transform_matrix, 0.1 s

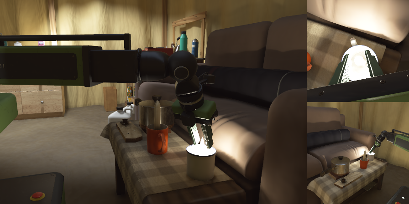R 705 -191 106, 40 26 -88, 54 -84 0, 32. Camera 369 -776 359, 29 94 -20, 95 -30 0
matrix: 0.736 0.545 0.402 0.705 0.477 -0.839 0.262 -0.191 0.480 -0.001 -0.877 0.106; gripper: 0.032

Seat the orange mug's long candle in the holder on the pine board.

matrix: 0.737 0.544 0.400 0.705 0.478 -0.839 0.261 -0.191 0.478 -0.001 -0.878 0.119
